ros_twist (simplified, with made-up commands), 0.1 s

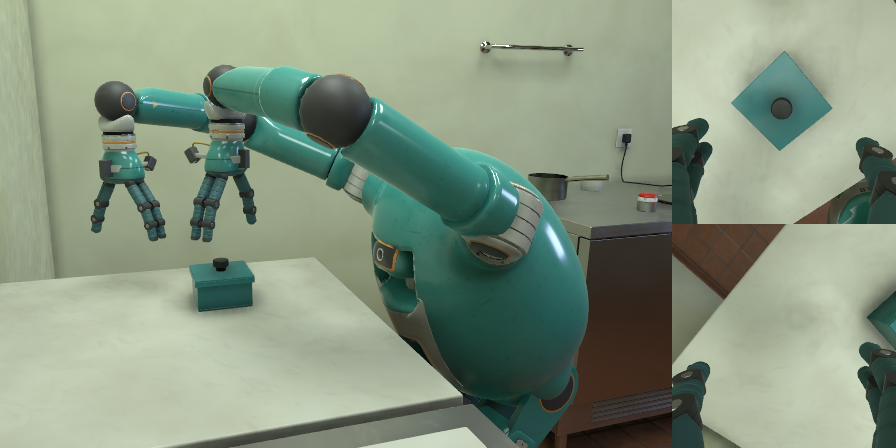R 614 -194 116, -1 2 -100, -68 73 2, 126, tips 0 -75 146, 12 73 146, -12 74 146. L 451 -51 143, 2 -1 -100, -74 -67 -1, 126, tips 0 74 146, 12 -74 147, -12 -73 147. Base. Camera 661 956 375, -37 -90 -22, -93 38 1

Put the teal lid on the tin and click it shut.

right_twist: {linear: {x: 0.000, y: 0.000, z: 0.000}, angular: {x: 0.00, y: 0.00, z: 0.00}}
right_gripper: {position: 0.126}
right_thumb: {thumb_x: 0.000, thumb_y: 0.000, thumb_z: 0.000}
right_index: {index_x: 0.000, index_y: 0.000, index_z: 0.000}
right_middle: {middle_x: 0.000, middle_y: 0.000, middle_z: 0.000}
left_twist: {linear: {x: -0.109, y: 0.082, z: 0.066}, angular: {x: 0.00, y: 0.00, z: 0.00}}
left_gripper: {position: 0.126}
left_thumb: {thumb_x: 0.000, thumb_y: 0.000, thumb_z: 0.000}
left_index: {index_x: 0.000, index_y: 0.000, index_z: 0.000}
left_middle: {middle_x: 0.000, middle_y: 0.000, middle_z: 0.000}
cmd_vel: {linear: {x: 0.000, y: 0.000}, angular: {z: 0.00}}
